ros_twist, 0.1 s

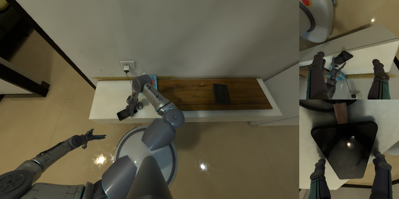R 326 -113 13, 9 33 -94, -96 29 1, 83, tips 0 -50 96, 8 49 97, -8 49 97. L 310 139 149, 9 -41 -91, 95 30 -4, 83, tips 0 50 96, 8 -50 97, -8 -49 97. Camera 22 -43 830, 29 -30 -91, -72 -69 0

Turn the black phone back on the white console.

right_twist: {linear: {x: 0.000, y: 0.000, z: 0.000}, angular: {x: 0.00, y: 0.00, z: 0.00}}
right_gripper: {position: 0.075}
right_thumb: {thumb_x: 0.000, thumb_y: 0.011, thumb_z: 0.002}
right_index: {index_x: 0.000, index_y: -0.018, index_z: 0.003}
right_middle: {middle_x: 0.000, middle_y: -0.022, middle_z: 0.002}
left_twist: {linear: {x: 0.000, y: 0.000, z: 0.000}, angular: {x: 0.00, y: 0.00, z: 0.00}}
left_gripper: {position: 0.083}
left_thumb: {thumb_x: 0.000, thumb_y: 0.000, thumb_z: 0.000}
left_index: {index_x: 0.000, index_y: 0.000, index_z: 0.000}
left_middle: {middle_x: 0.000, middle_y: 0.000, middle_z: 0.000}
